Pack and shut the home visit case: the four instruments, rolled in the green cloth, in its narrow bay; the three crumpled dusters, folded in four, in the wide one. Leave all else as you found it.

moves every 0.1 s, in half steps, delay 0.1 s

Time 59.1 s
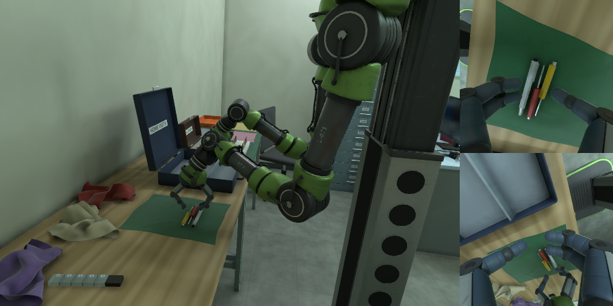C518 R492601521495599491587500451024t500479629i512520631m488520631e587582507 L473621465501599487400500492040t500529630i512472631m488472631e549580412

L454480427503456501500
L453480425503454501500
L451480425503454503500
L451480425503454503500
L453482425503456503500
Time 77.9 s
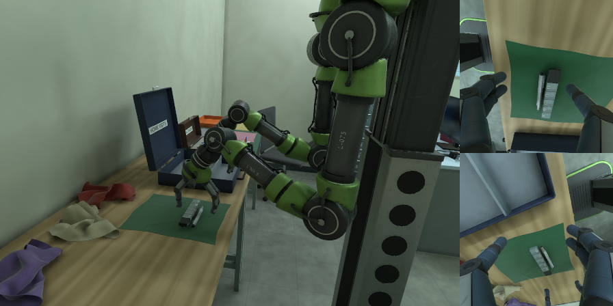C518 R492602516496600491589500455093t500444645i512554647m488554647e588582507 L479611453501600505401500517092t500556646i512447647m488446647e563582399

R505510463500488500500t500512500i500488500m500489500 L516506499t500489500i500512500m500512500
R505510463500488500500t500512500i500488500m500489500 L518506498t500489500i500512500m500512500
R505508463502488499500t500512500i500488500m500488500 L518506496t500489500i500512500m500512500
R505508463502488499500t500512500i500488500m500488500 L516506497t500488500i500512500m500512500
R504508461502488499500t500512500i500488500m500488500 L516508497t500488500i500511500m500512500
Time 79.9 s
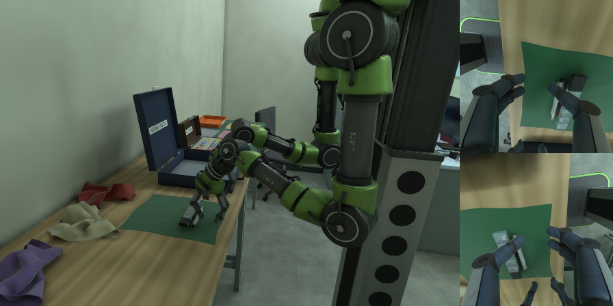C518 R496616491499600494598499481034t500474646i512525646m488525646e595581511 L490619452501600505401500517033t500526646i512475647m488475646e571581391

R509528482500496500500 L508512499
R508526485 L508510498
R507520489 L506508498
R505512490500498500500 L506506498
hold
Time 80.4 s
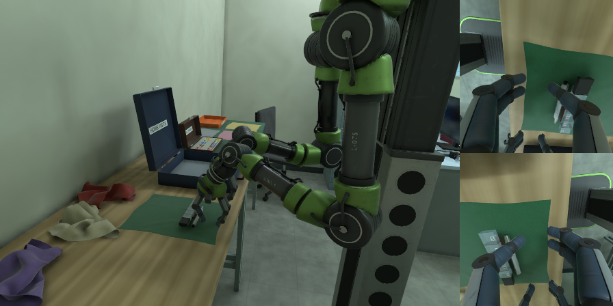C518 R497621488500600494599499483034t500474646i512525646m488525646e596581512 L491622451501600505401500517033t500526646i512475647m488475646e572581390

hold
R502500499
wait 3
R500504500 L500504500
R500510500 L498510501
R498516501503500501500 L496518501
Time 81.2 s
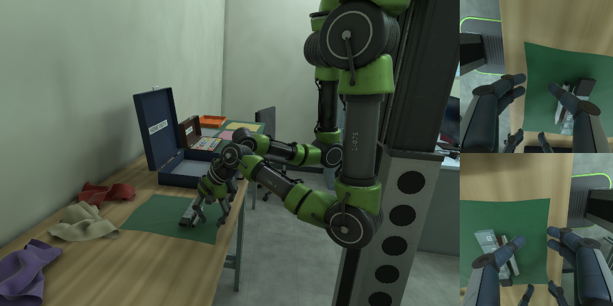C518 R497622487500600494599499484034t500474646i512525646m488525646e596581513 L491622451501600505401500517033t500526646i512475647m488475646e573581390

R498522501 L496522501498500501500
R498526501 L496526501
R500528500502500499500 L496526501
R499524498 L496524501498500501500
R497518499 L496518501
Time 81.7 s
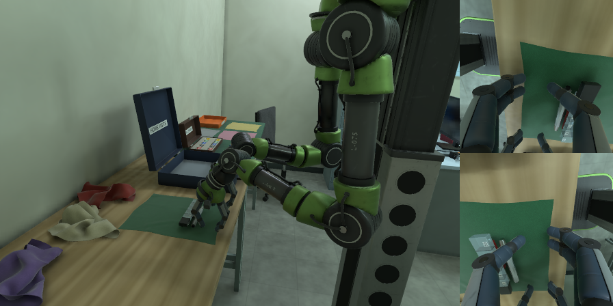C518 R497627487500600496599500484034t500474646i512525646m488525646e596581513 L490627452501600504401500517033t500526646i512475647m488475646e572581391

R500512500 L498512501
hold
hold
hold
hold
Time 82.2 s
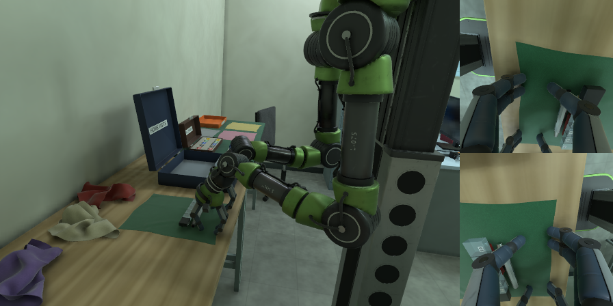C518 R496629487500600496599499484034t500474646i512525646m488525646e596581513 L489630452501600503401500517033t500526646i512475647m488475646e572581391

L502500499
R500502500 L502502499
L502504499
R502504499 L502506499
R502504499 L502506499
R502506499 L502508499
R502506499 L502506499
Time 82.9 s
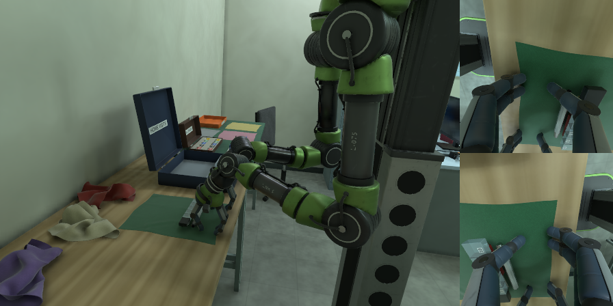C518 R496630487500600496599500484034t500474646i512525646m488525646e596581513 L489630452500600503401500517033t500526646i512475646m488475646e572581391

L502504499
Li500499501
Ri500500501
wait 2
Rt500505500i500496500m500496500 Lt500495500i500504500m500504500
R502504499
Ri500496500m500496500 Lt500495500i500504500m500504500
Rt500505500i500496500m500496500 Lt500495500i500504500m500504500
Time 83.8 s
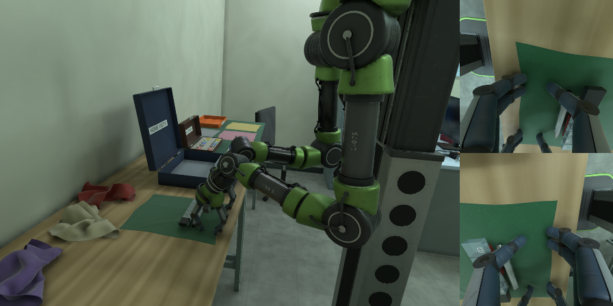C518 R496630487500600496599500484028t500477645i512522646m488522646e596581513 L489630452500600503401500517027t500523646i512478646m488478646e572581391

Rt500505500i500496500m500496500 Lt500495500i500504500m500504500
Rt500505500m500496500 Lt500495500m500504500
Rt500505500i500496500m500496500 Lt500495500i500504501m500504500
Rt500505500m500496500 Lt500495500m500504500
Rt500505500i500496500m500496500 L504506499t500495500i500504500m500504500
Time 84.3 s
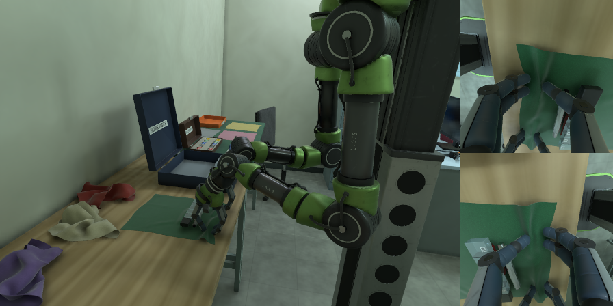C518 R496630487499600496599500484019t500482645i512518646m488517646e596581513 L489630452500600503401499517018t500517645i512482646m488483646e572581391

Rt500505500i500496500m500496500 Lt500495500i500504500m500504500
Rt500505500m500496500 L502506499t500495500i500504500m500504500
Rt500505500i500496500m500496500 L501504497t500495500i500504500m500504500
Rt500505500m500496500 Lt500495500i500504500m500505500
Rt500504500i500496500m500496500 Lt500495500i500504500m500505500
